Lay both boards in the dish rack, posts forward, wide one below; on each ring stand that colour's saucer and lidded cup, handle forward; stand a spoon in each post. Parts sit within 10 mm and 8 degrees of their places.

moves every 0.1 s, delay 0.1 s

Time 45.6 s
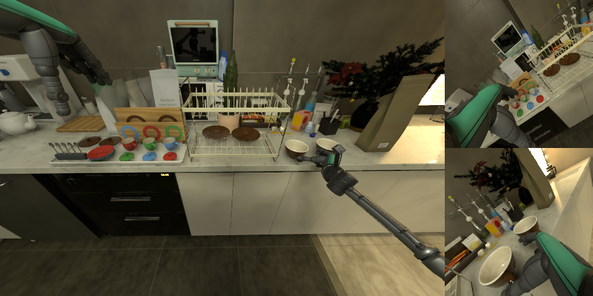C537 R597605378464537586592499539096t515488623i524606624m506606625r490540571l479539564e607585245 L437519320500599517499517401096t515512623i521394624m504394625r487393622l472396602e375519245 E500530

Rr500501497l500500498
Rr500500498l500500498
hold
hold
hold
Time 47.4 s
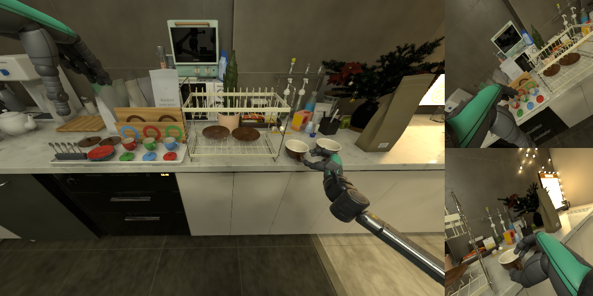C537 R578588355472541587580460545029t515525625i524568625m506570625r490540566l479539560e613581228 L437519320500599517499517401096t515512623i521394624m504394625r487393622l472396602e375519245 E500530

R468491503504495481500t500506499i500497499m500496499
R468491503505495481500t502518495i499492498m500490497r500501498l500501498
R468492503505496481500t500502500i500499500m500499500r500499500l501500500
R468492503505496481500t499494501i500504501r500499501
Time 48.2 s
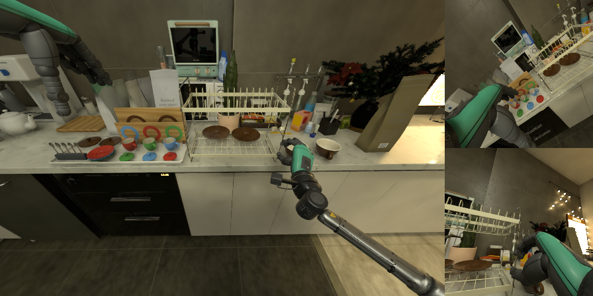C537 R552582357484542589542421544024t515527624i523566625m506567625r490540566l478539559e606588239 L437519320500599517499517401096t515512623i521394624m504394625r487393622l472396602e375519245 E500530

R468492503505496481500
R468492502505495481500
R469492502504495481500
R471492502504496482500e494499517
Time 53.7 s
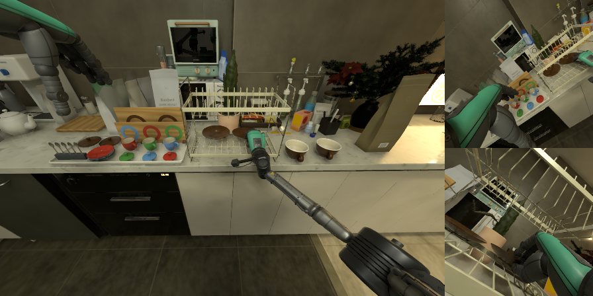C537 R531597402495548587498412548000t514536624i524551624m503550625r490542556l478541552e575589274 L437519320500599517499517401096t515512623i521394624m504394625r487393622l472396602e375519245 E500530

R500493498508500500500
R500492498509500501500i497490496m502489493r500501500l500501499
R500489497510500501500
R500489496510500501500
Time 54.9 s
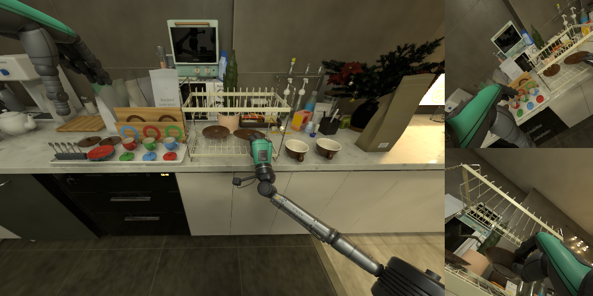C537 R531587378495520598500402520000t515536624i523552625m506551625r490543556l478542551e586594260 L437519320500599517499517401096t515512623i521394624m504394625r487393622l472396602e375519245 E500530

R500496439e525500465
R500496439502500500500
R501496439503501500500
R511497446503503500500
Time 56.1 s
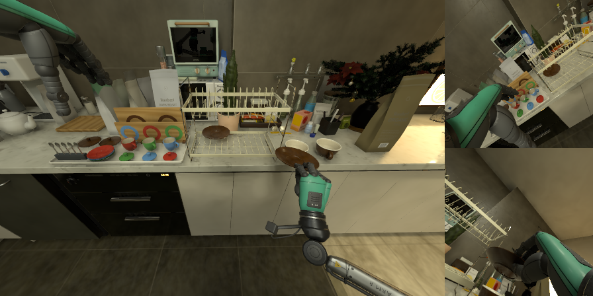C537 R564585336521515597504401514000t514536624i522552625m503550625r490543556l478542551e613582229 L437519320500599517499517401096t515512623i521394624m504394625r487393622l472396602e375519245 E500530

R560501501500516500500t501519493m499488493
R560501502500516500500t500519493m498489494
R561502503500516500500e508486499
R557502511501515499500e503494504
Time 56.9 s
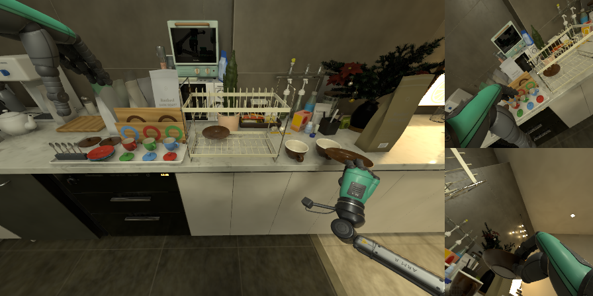C537 R608588344554513583507401511000t513536624i522551625m506551625r490543556l478542551e616577230 L437519320500599517499517401096t515512623i521394624m504394625r487393622l472396602e375519245 E500530

R513509559
R512510559501500499500m501487492
R513509558501500499500m503486491
R511512550501500499500
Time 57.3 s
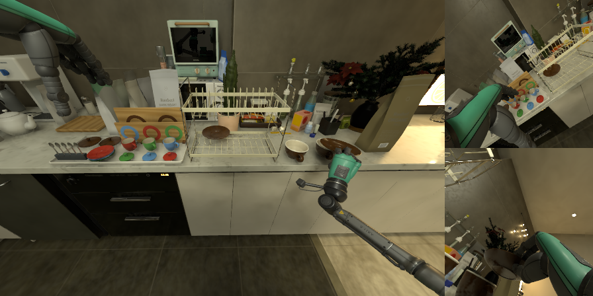C537 R615592367556510582506401508000t513536624i522551625m503551625r490543556l478542551e604587246 L437519320500599517499517401096t515512623i521394624m504394625r487393622l472396602e375519245 E500530

R508515536m500487492
R505517521500500500500
R505516511
R503512505
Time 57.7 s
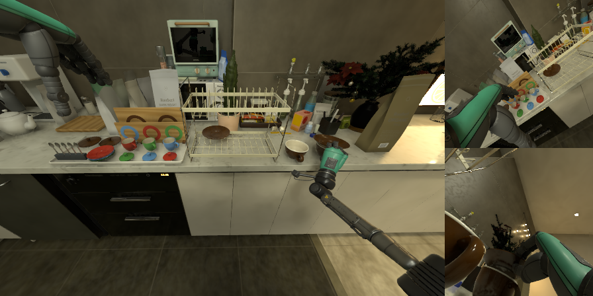C537 R619599383556509582505400507000t513536624i522551625m506551625r490543556l478542551e592587264 L437519320500599517499517401096t515512623i521394624m504394625r487393622l472396602e375519245 E500530

hold
hold
hold
hold
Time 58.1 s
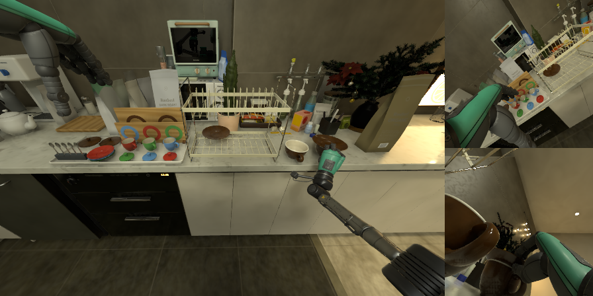C537 R619601384556509582505400508000t513536624i522551625m506550625r490543556l478542551e590587266 L437519320500599517499517401096t515512623i521394624m504394625r487393622l472396602e375519245 E500530

R501500499t501510497i499494498m499494497
Rt499500500i500500501m500499500
Rt500499500i500501500m500501500
R500499500t500499499i500501499m500501499
Rt500499499i500503499m500502499
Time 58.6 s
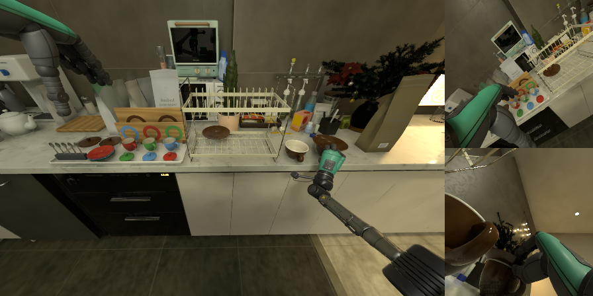C537 R619601384556509582505400508003t513534624i523552625m506552626r490543556l478542551e590587266 L437519320500599517499517401096t515512623i521394624m504394625r487393622l472396602e375519245 E500530

Rt500498500m500503500
Rt501492500i500511500m500512500r500499502l501498503
Rt502491500m500512500r500498506l500499503
Rt501495500i501508500r500500505l501498505
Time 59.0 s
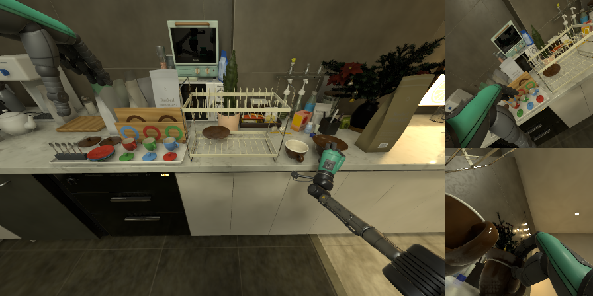C537 R619601384556509582505400508020t514527624i523561625m506562625r490541559l478541553e590587266 L437519320500599517499517401096t515512623i521394624m504394625r487393622l472396602e375519245 E500530

Rt501501501i501504501r500499503l500499503
Rr500500502
Rt500503500r500500502l500500502
Rr500500502
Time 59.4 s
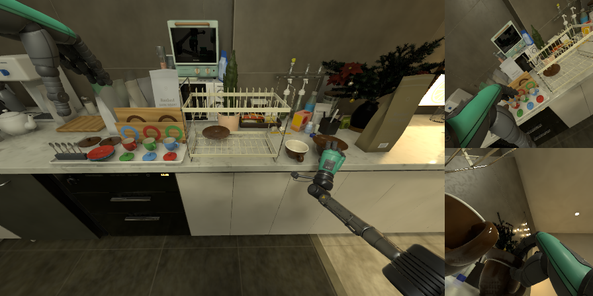C537 R619601384556509582505400508023t515527625i524566626m506565625r490541563l478540556e590587266 L437519320500599517499517401096t515512623i521394624m504394625r487393622l472396602e375519245 E500530

Rt500501500r500500502
Rr500500502l501500502
R499500498t500499500i500501500m500501500
R493500490r500499501
R488499479r500499501l500499501
R485494466498500501500
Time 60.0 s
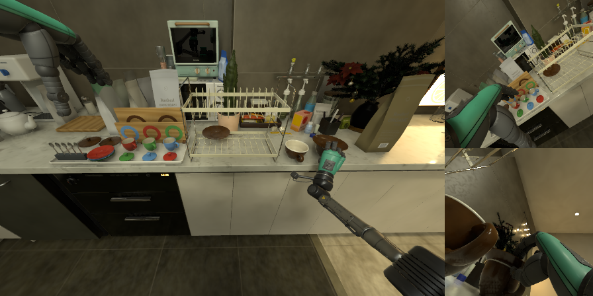C537 R618601383556509582505400508023t515528624i524566626m506566625r490541566l479540559e591588264 L437519320500599517499517401096t515512623i521394624m504394625r487393622l472396602e375519245 E500530

R486486457496500502500
R487479451495500503500e539491450
R487476448495500504500
R485475448494499504500
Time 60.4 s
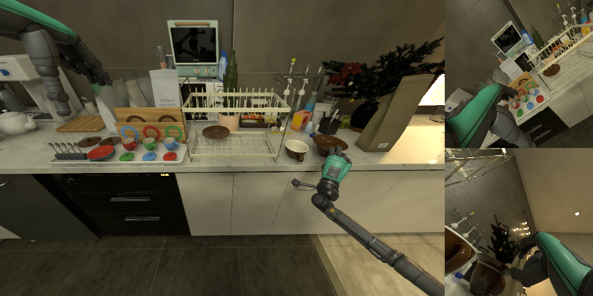C537 R612596367556514582508401512024t515527624i524566626m506566625r490540566l478539560e603588246 L437519320500599517499517401096t515512623i521394624m504394625r487393622l472396602e375519245 E500530

R479475452494498503500
R466479465495494502500
R454484479496491502500
R447489494497489502500e499501501
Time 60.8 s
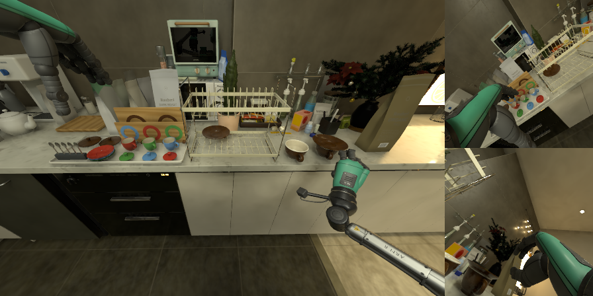C537 R603587348552524582512403520024t515527624i524566626m506566625r490540566l478539560e615579231 L437519320500599517499517401096t515512623i521394624m504394625r487393622l472396602e375519245 E500530

R444492503497488501500e493509508
R443493508498487500500e488514512
R442494508498487500500e486516512
R442494507498487501500e484516514
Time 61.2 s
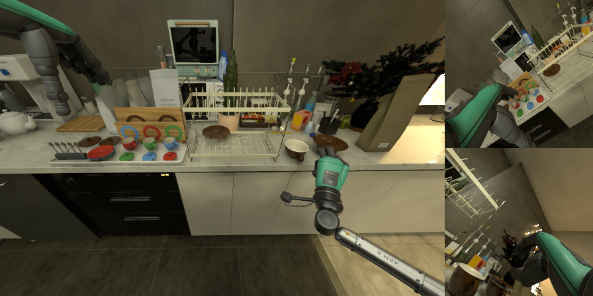C537 R580584348538528588510404526024t515527624i524566626m506566625r490540566l478539560e613582233 L437519320500599517499517401096t515512623i521394624m504394625r487393622l472396602e375519245 E500530

R442494507498487501500
R442494507498486500500
R443494508498486500500
R443494508498486501500
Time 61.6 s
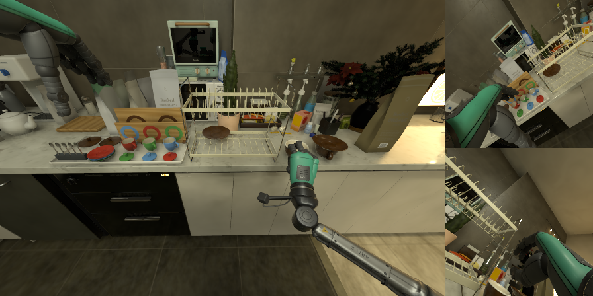C537 R557581351522531593506405530024t515527624i524566626m506566625r490540566l478539560e606589239 L437519320500599517499517401096t515512623i521394624m504394625r487393622l472396602e375519245 E500530

R443494508498487501500e479512522
R442494508498487500500e478509523
R443494508498487500500e476508523
R443494508498487501500e474507522
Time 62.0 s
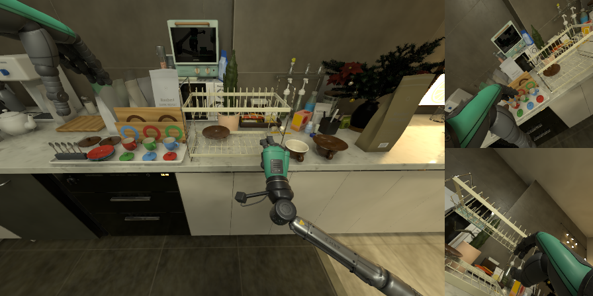C537 R533579355505533594500406533024t515527624i524566626m506566625r490540566l478539560e597594247 L437519320500599517499517401096t515512623i521394624m504394625r487393622l472396602e375519245 E500530

R443495508497487501500e474506523
R443494508497486501500e473504524
R445494507498487500500e474502523
R455496506498489500500e477500519
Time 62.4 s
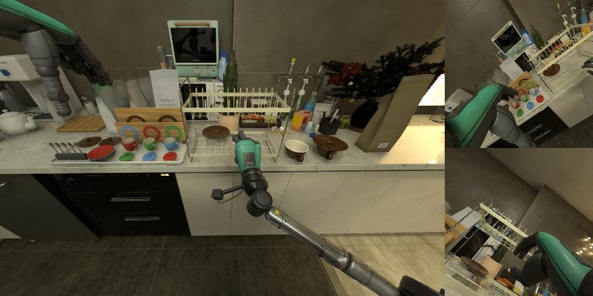C537 R509577358488536592495407536024t515527624i524566626m506566625r490540566l478539560e586596257 L437519320500599517499517401096t515512623i521394624m504394625r487393622l472396602e375519245 E500530

R467497505498492500500e483499514
R483498503499496501500e491499507
hold
hold
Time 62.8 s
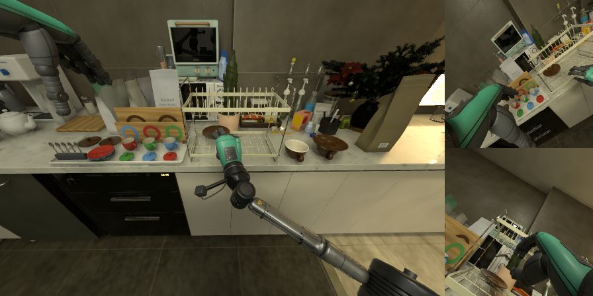C537 R495575360478538590491408537024t515527624i524566626m506566625r490540566l478539560e578596263 L437519320500599517499517401096t515512623i521394624m504394625r487393622l472396602e376519245 E500530

hold
hold
hold
R500508513498500500500i500499500
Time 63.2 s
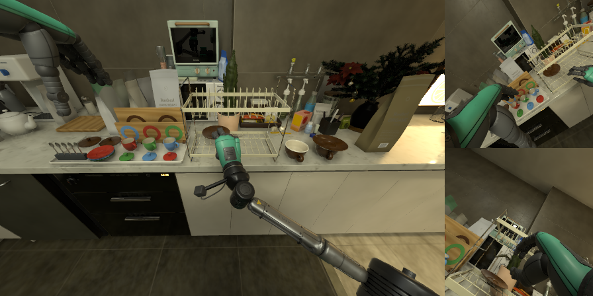C537 R495575360478538590492407537024t515527624i524566626m506566625r490540566l478539560e578596263 L437519320500599517499517401096t515512623i521394624m504394625r487393622l472396602e375519245 E500530

R500516527496501499500t501505499i500497499m500498499r500500499
R499521537495501499500t500501500i500498500m500499500r500501500
R499522540494501499500t501506499i500497499m500498499r500500499l501500499
R499523541494501499500t501511497i499495498m500495498r500500497l501501497e483491519
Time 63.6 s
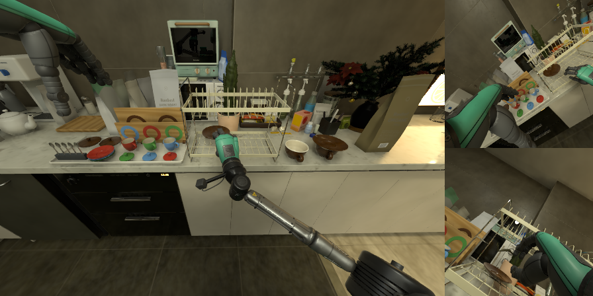C537 R494583373479544587491410543019t515530624i524564625m506565625r490540566l479539559e573595267 L437519320500599517499517401096t515512623i521394624m504394625r487393622l472396602e375519245 E500530

R500523541494501498500t500498500i500501500m500500501r500500501l500501500
R500523541494501498500r500500501l500500501
R499523541494501499500t499493502r500500502
R499520539495501499500m500501500
